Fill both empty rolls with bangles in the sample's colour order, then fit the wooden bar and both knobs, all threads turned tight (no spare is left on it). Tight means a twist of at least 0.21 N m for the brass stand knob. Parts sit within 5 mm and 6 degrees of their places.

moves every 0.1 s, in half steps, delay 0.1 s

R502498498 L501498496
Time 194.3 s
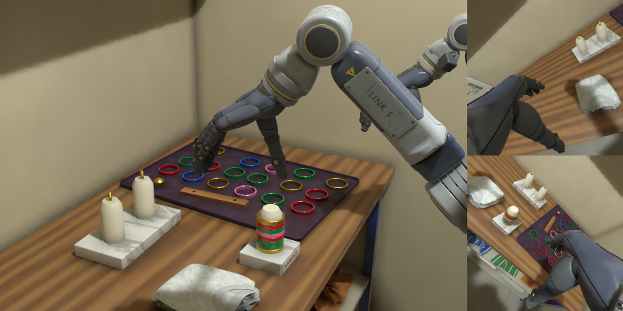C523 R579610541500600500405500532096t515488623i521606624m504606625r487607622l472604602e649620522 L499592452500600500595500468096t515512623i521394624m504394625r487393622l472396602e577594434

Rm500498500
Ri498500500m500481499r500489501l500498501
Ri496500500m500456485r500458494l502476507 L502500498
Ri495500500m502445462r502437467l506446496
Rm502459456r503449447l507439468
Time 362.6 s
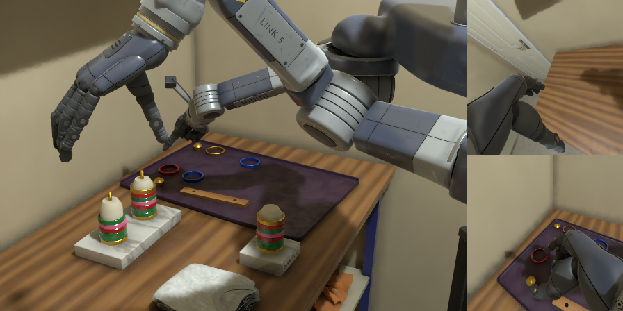C523 R455647614441579516527501596044t515506624i515587626m506544574r490540566l479539559e551581568 L459568421500600500595500530096t515512623i521394624m504394625r487393622l472396602e533570452

R519568568502506500500e475542491
R515556556500506500500e473534491
R510532529e479520495
hold
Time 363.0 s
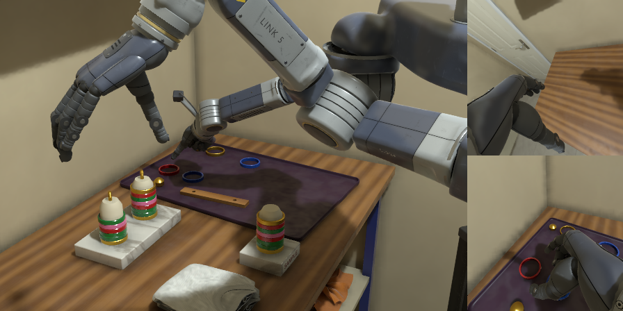C523 R458661630441579519532501595044t515506624i515587626m506544574r490540566l479539559e546589567 L459568421500600500595500530096t515512623i521394624m504394625r487393622l472396602e533570452

R503498496502500500500
hold
hold
hold
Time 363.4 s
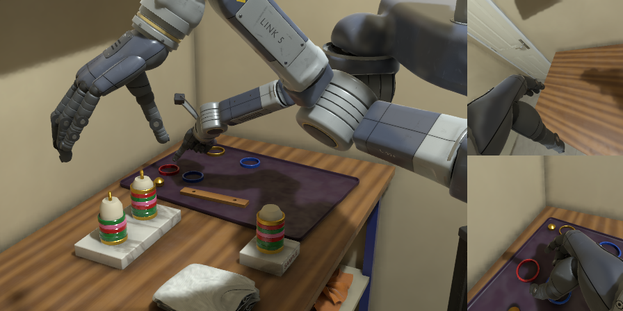C523 R459662631442579520533500595044t515506624i515587626m506544574r490540566l479539559e545590567 L459568421500600500595500530096t515512623i521394624m504394625r487393622l472396602e533570452

hold
R500498498
R499498496
hold
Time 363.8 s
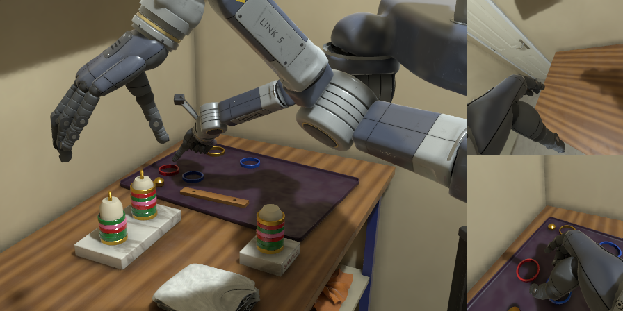C523 R458662631442579520533500595044t515506624i515587626m506544574r490540566l479539559e545590567 L459568421500600500595500530096t515512623i521394624m504394625r487393622l472396602e533570452

R504498498
hold
hold
R491514507
R472538520
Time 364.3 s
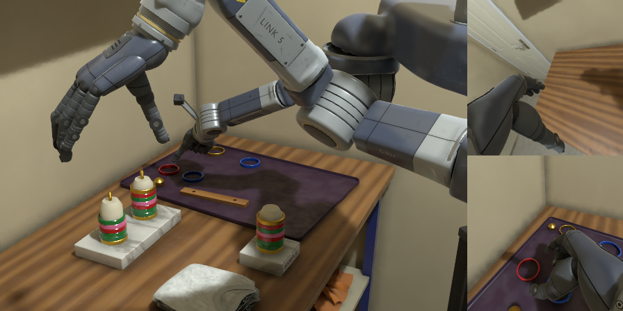C523 R458662631442579520533500595044t515506624i515587626m506544574r490540566l479539559e545590567 L459568421500600500595500530096t515512623i521394624m504394625r487393622l472396602e533570452

R465550525
R468550520
R477540513
R489530507
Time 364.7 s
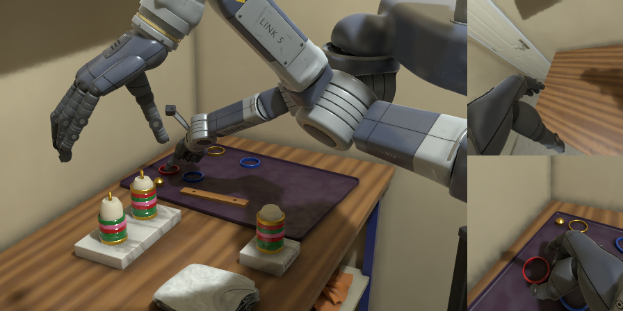C523 R451672636442579520532500595044t515506624i515587626m506544574r490540566l479539559e532598563 L458568421500600500595500530096t515512623i521394624m504394625r487393622l472396602e533570452

R498516502
hold
R502500498t499501500
Rt500506500i501495500m500500498r500500499l500500499
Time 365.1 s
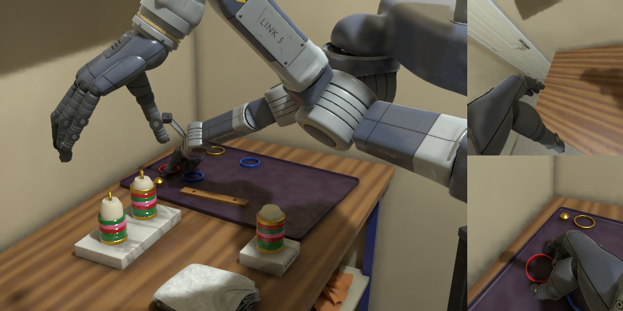C523 R449677637442579520532500595044t516506624i515587626m506544574r490540566l479539559e527601559 L459568421500600500595500530096t515512623i521394624m504394625r487393622l472396602e533570452

Rt500507500m500500497r500500497l501500497
Ri500495500m500500497
Rt499507500i500495500m500500497r500500497
R504498498i500494500m500500497r500500497l500500498
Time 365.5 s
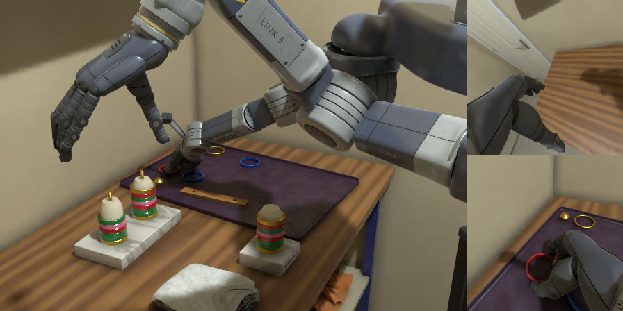C523 R449677637442579520533500595038t516511625i516583626m506544572r490540563l479539557e526602559 L459568421500600500595500530096t515512623i521394624m504394625r487393622l472396602e533570452

Rt499506500m500500497l500500498
Ri500494499m500500497r500501497l500500498
Rt499506499m500500497l500501498
Rt499507499
